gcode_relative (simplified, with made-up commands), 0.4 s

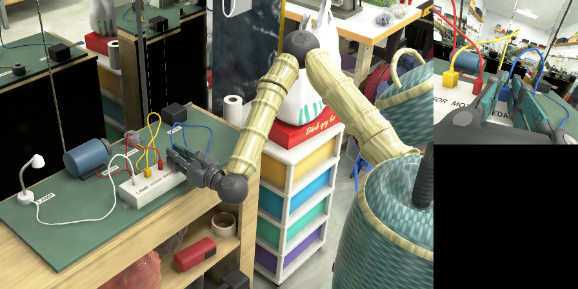R 732 -172 90, 94 -34 0, -34 -94 0, 17. Base. Camera 95 990 1059, 32 -75 -58, -92 -40 1

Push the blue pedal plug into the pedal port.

G91 G1 X-0.2 Y0.5 Z0.1 A0.0 B0.0 C0.0 S33.4
